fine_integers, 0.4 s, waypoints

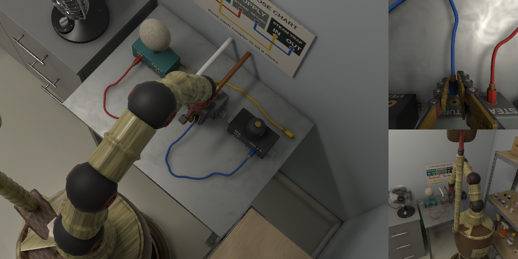R 561 90 876, -1 0 -100, -13 99 0, 17. Camera 88 -275 2681, 23 18 -96, 73 -69 5
56099,8992,87631,2112,-31285,-41,1703

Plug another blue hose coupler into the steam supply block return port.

57029,9186,87649,2114,-31265,-45,27
